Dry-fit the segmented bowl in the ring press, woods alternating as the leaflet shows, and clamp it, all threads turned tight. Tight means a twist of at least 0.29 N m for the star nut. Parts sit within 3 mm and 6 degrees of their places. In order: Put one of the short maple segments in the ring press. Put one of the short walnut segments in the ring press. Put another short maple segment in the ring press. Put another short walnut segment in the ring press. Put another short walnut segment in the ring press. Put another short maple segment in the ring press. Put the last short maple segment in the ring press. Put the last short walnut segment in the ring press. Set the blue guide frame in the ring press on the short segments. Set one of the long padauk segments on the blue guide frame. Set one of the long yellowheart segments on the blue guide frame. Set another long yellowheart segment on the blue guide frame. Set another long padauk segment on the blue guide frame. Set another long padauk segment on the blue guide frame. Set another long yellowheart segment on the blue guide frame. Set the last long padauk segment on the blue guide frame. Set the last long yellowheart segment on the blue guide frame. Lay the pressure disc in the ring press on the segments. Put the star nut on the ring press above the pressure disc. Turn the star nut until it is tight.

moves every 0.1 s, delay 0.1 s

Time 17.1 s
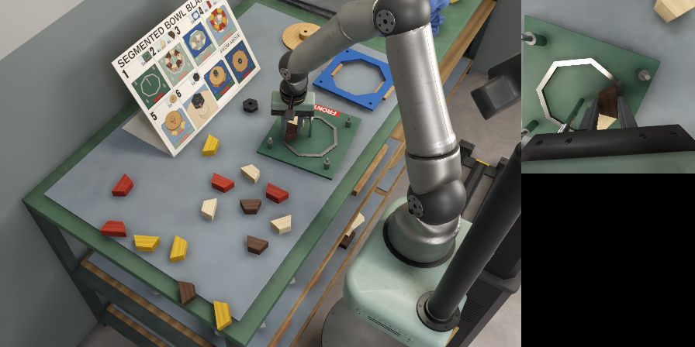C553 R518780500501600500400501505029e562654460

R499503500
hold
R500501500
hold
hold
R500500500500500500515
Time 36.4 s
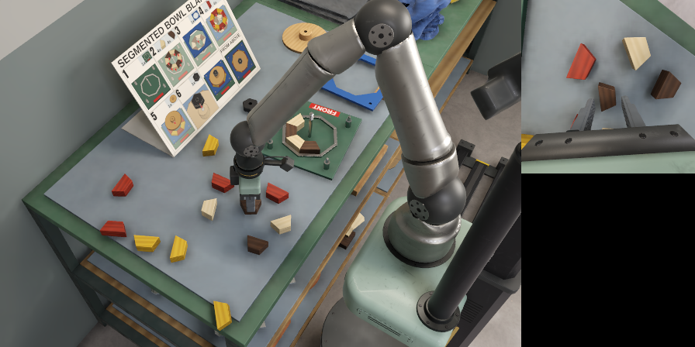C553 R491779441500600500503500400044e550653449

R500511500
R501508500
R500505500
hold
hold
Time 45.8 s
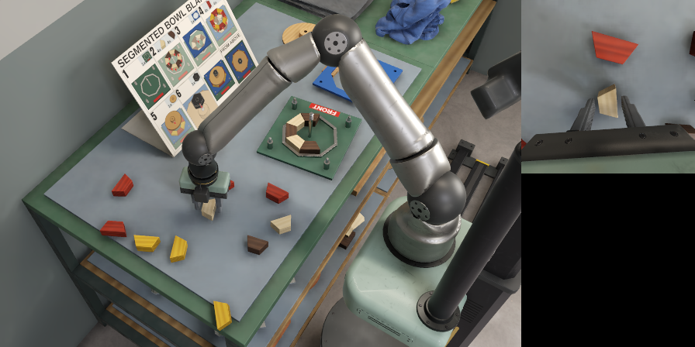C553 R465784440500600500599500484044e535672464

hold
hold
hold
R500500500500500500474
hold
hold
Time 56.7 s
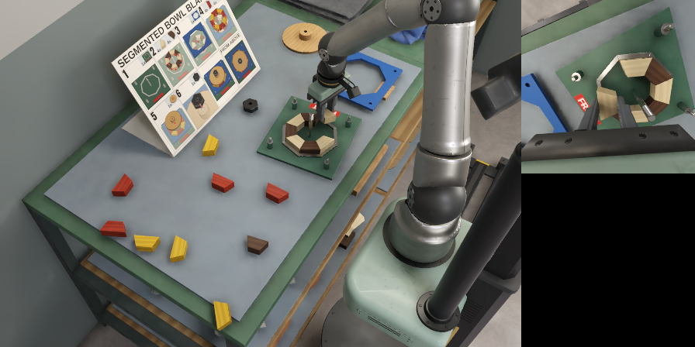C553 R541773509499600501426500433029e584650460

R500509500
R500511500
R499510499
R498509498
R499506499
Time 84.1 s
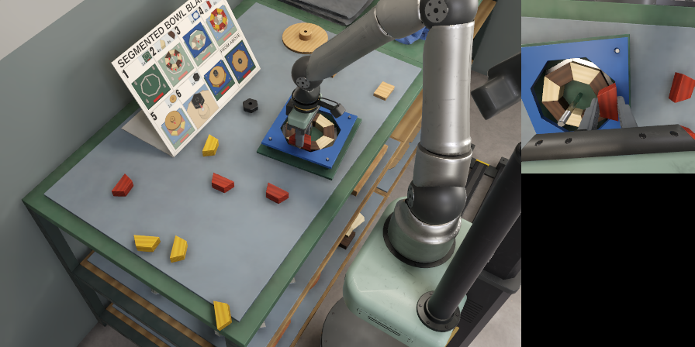C553 R525773486500600499457499410029e582650459

R500506500
R500506500
R500504499
R500502499
hold
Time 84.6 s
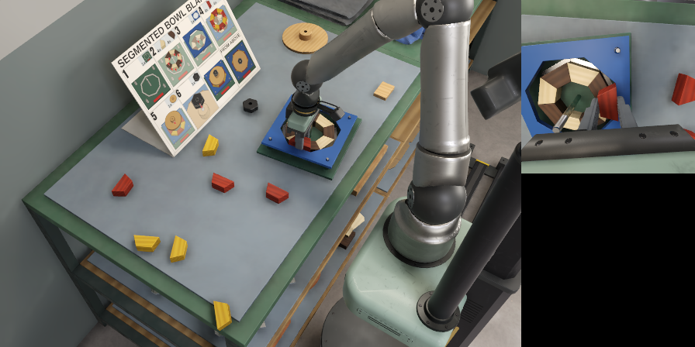C553 R525775486500600500457500410029e581650461

hold
hold
R500500500500500500515
hold
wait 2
R500493500
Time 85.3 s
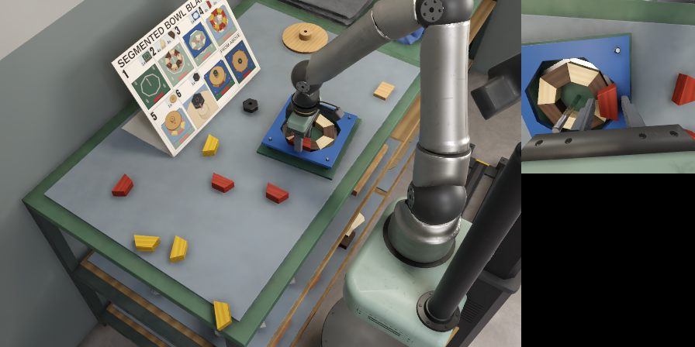C553 R525775486500600500457500410044e581650461

R500482500500501499500
R498467499500504500500
R496454496500508500500
R489453488500511500500
R477462477500513500500e496489470
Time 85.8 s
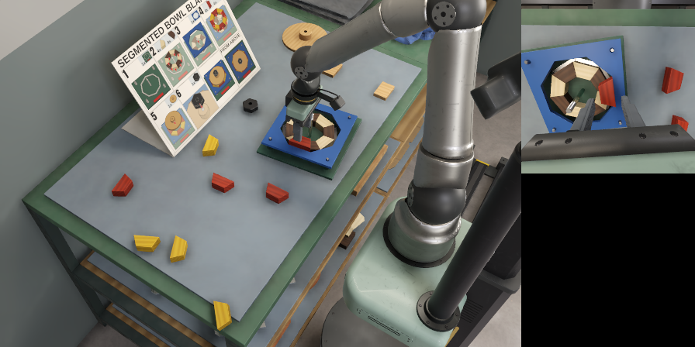C553 R524762485500600500451500413044e584645450

R467476468500514500500
R461490462499516500500
R458498459499517500500
R458501459500517500500
R458500459500517500500
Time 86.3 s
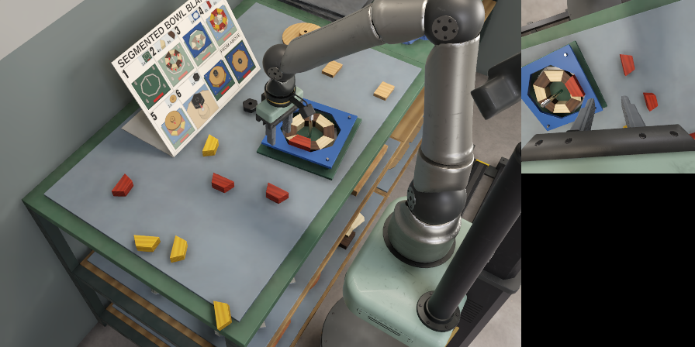C553 R506750468500600500429500430044e577642441

R457500458500518500500
R458500459500519500500e471509507
R458500458500519501500e469511506
R458501459500518501500
R458502458500518501500
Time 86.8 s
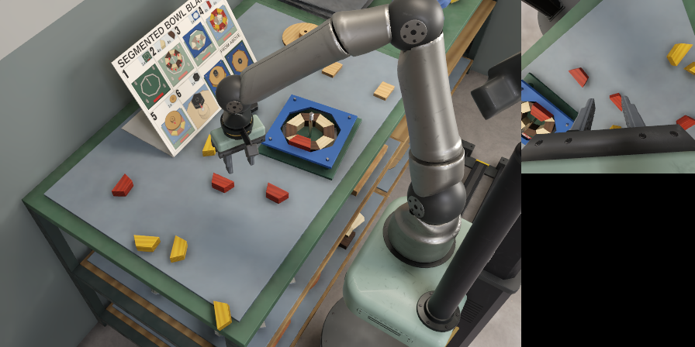C553 R481751442500600500408501461044e557648444

R458505459499518500500
R459509459499517500500
R460516461500516501500
R463524463500515501500e459524490
R468534469500514501500e460526492
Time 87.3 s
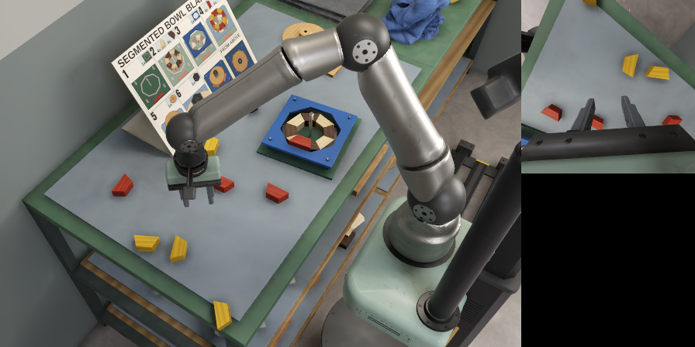C553 R461755422501600500401501490044e539656440

R476543477500513501500e464526492
R485542485500510501500
R493535493500506501500
R498522499500503501500
R500509500
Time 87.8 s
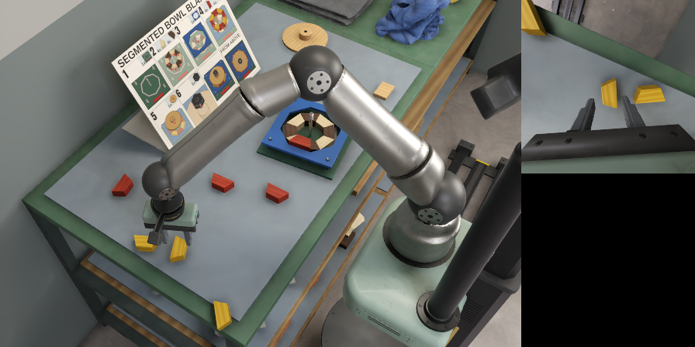C553 R449776410500600500401500511044e521669435

R500502501
hold
hold
hold
R500506500
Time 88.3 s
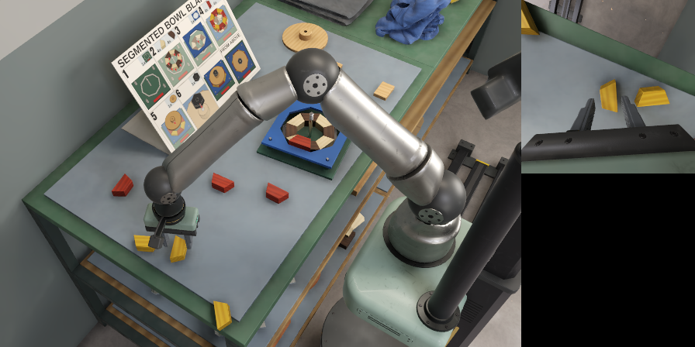C553 R449777411500600500401500512044e521669435

R500511501
R500513501
R500511500
R500509500
R500505500
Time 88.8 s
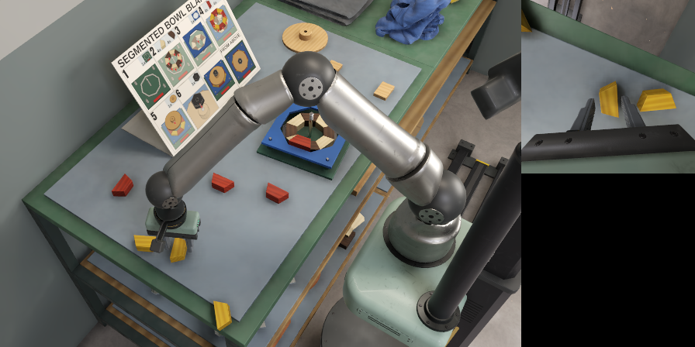C553 R449783411500600500401500511044e519672435

R500502500
R500501500
hold
hold
R500500500500500500474
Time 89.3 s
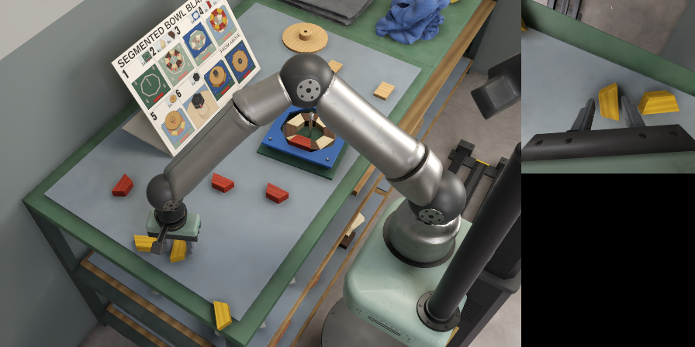C553 R449784411500600500401500512044e519672435

hold
hold
hold
R500498500
R500486501
R502473503500499500500e512488504
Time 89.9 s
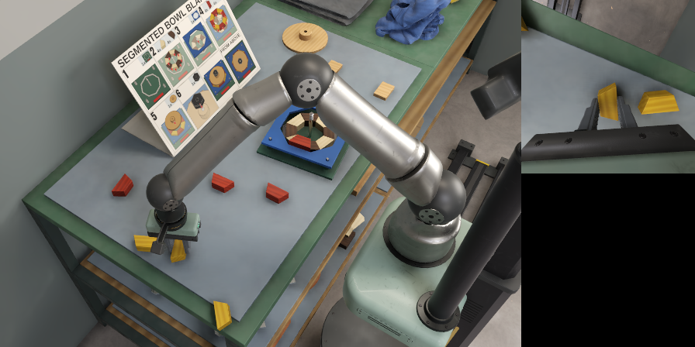C553 R449782411500600500401500512029e520671435

R510461512500497500500e523480509
R519457523500495499500
R528462534500494499500
R534474542500493499500
R538484547500493500500
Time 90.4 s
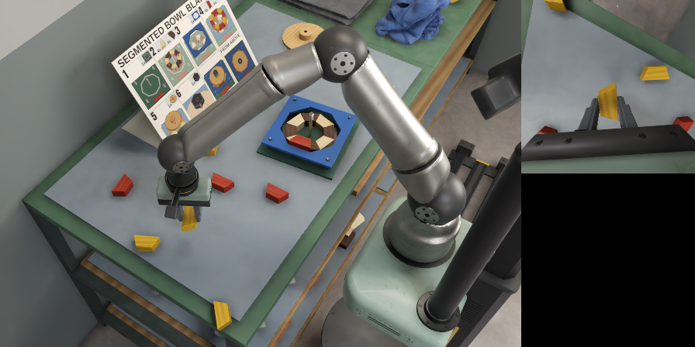C553 R459763423500600500400500504029e533660440

R540491548500492500500e539483516
R540496549500492499500
R539499549500492499500
R539499548500492499500
R540500549500492499500
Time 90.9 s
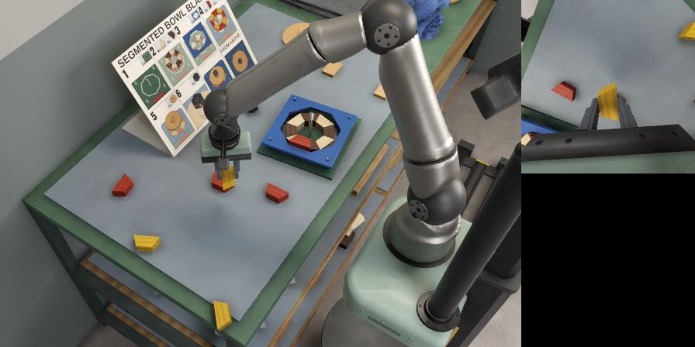C553 R480760449500600500401500488029e554651447

R540501550500492500500e530495510
R540501549500492500500e529496511
R540501549500493500500e525497509
R539503548500493499500e523499510
R539506547500493499500
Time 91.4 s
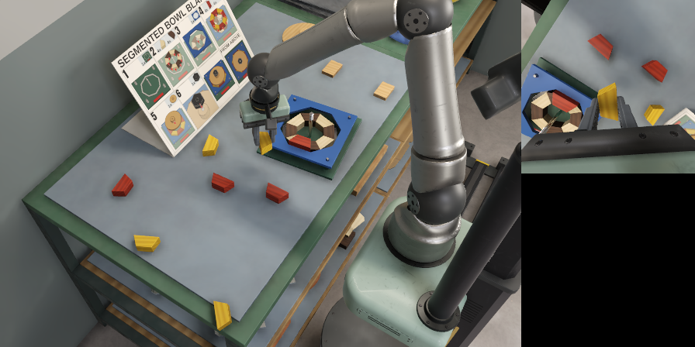C553 R502760477500600499403500474029e569648452

R536509545500495500500
R527514533500497500500
R515517519
R506511508501499499500
R502503502
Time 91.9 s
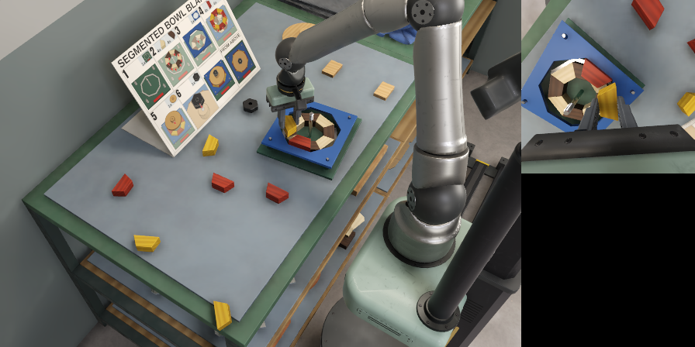C553 R516767495501600499406500467029e576651460

hold
hold
R499502500
R499505500
R500509500
R500511500
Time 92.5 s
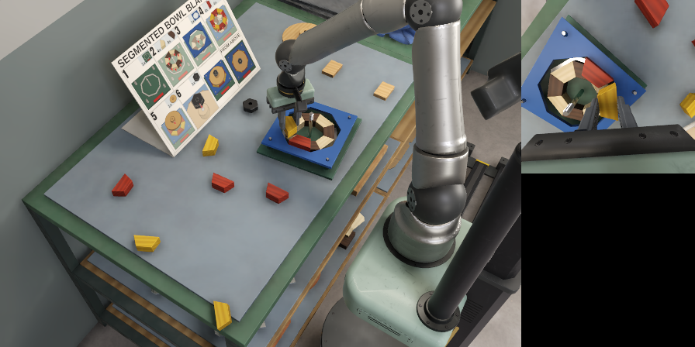C553 R516768495501600500406501467029e576651461

R501509500
R502506501500500501500
R502505501
R501504500
R500505499
